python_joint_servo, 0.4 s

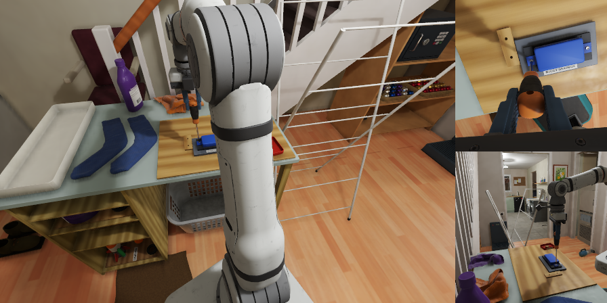R joints 13 15 89 -1 76 -164, 553 -114 200, -1 -1 -100, -48 -88 1, 27. Torso joints 323. Camera -8 106 567, 60 -38 -70, -53 -85 0
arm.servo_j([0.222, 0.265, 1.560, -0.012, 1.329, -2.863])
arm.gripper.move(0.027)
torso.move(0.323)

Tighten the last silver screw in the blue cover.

arm.servo_j([0.222, 0.269, 1.577, -0.011, 1.308, -2.912])
arm.gripper.move(0.018)
